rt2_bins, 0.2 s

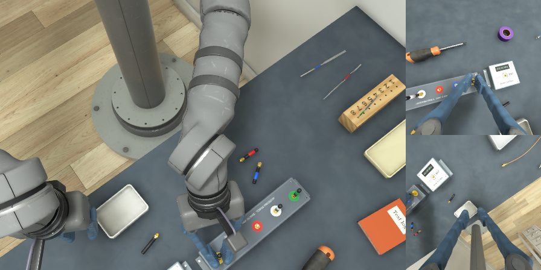R 620 -305 156, 0 0 -100, -34 -94 0, 22. L 765 -115 83, 49 -12 -87, -22 -97 1, 6. Camera 801 -167 821, -33 18 -93, 48 88 0

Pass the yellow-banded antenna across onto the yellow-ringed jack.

0 128 128 128 128 128 128 211 128 128 125 128 128 128 254
